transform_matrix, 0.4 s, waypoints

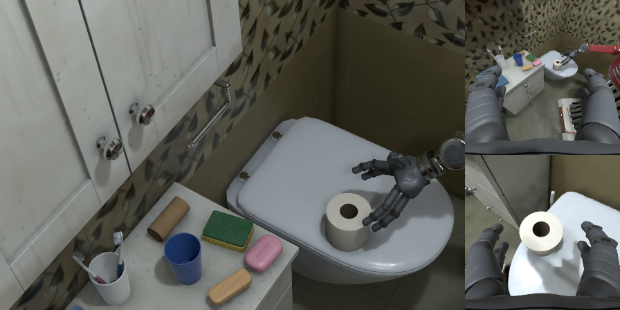R 259 -519 141, 77 -10 -63, -13 -99 0, 126, tips 18 -71 147, 18 71 147, -18 71 147, -18 -71 147. L 471 88 606, 0 -90 -43, -100 2 -5, 126, tips 18 74 147, 18 -74 147, -18 -74 147, -18 74 147. Camera 638 432 1614, -6 -61 -79, -98 18 -7
right matrix: 0.620 -0.127 0.774 0.259 -0.082 -0.992 -0.097 -0.519 0.780 -0.003 -0.625 0.141; gripper: 0.126; thumb: 0.018 -0.071 0.147; index: 0.018 0.071 0.147; middle: -0.018 0.071 0.147; ring: -0.018 -0.071 0.147
left matrix: -0.052 -0.999 0.001 0.471 -0.433 0.022 -0.901 0.088 0.900 -0.047 -0.433 0.606; gripper: 0.126; thumb: 0.018 0.074 0.147; index: 0.018 -0.074 0.147; middle: -0.018 -0.074 0.147; ring: -0.018 0.074 0.147

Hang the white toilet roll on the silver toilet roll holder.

right matrix: 0.623 -0.128 0.772 0.264 -0.081 -0.992 -0.099 -0.521 0.778 -0.001 -0.628 0.124; thumb: 0.018 -0.072 0.147; ring: -0.018 -0.070 0.147
left matrix: -0.053 -0.999 0.001 0.471 -0.433 0.022 -0.901 0.088 0.900 -0.048 -0.433 0.606
